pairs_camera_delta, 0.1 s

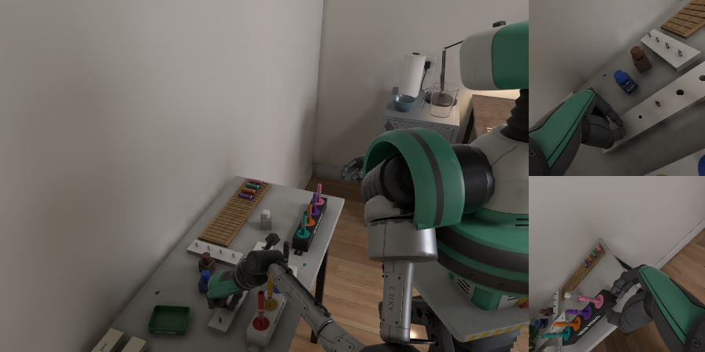R 282 1 1368, -71 59 -38, -52 -8 85, 27, tips 15 26 124, 24 68 125, 6 67 125, -10 40 66, -22 39 60. L -91 316 1006, 0 84 54, 93 19 -30, 0, tips 15 -37 124, 16 -54 126, 6 -44 73, -10 -40 66, -22 -39 59. Base. Camera 840, 0 -84 -54

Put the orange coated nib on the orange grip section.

R: position x=+0 y=+0 z=+0 grip=+1 thumb thumb_x=+0 thumb_y=-1 thumb_z=+0 index index_x=+0 index_y=+0 index_z=+0 ring ring_x=+0 ring_y=+0 ring_z=+0 little little_x=+0 little_y=+0 little_z=+0 | L: position x=+0 y=-1 z=-1 thumb thumb_x=+1 thumb_y=-5 thumb_z=-1 index index_x=+1 index_y=+5 index_z=-1 middle middle_x=+0 middle_y=+0 middle_z=-3 ring ring_x=+0 ring_y=+0 ring_z=-3 little little_x=+1 little_y=+0 little_z=-3 | base forward=+0 left=+0 turn_left=+0.0
